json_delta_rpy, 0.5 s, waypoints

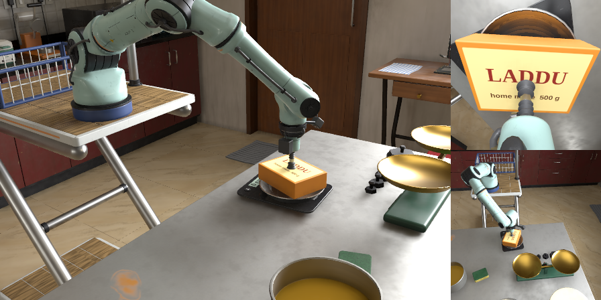R 798 111 865, 0 0 -100, 100 -5 0, 40. Camera 1347 -865 1390, -57 72 -39, 79 61 -3

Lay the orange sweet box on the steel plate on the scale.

{"arm": {"position": {"x": -4.7, "y": -2.8, "z": 29.7}, "rotation": {"roll": 3.7, "pitch": -7.6, "yaw": -0.3}}}
